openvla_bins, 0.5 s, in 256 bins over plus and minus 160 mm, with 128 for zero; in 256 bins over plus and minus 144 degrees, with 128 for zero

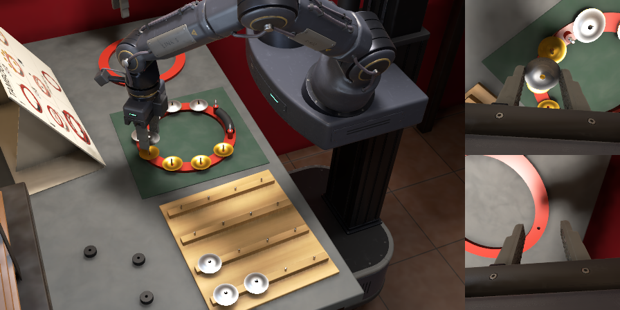R -305 -399 1620, -1 71 70, -56 -59 59, 44. L -181 -42 1295, -1 71 70, 31 -67 68, 43. Camera 1766, 0 -71 -70

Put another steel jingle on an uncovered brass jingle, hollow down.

128 128 128 128 128 128 103 117 118 138 128 132 131 91
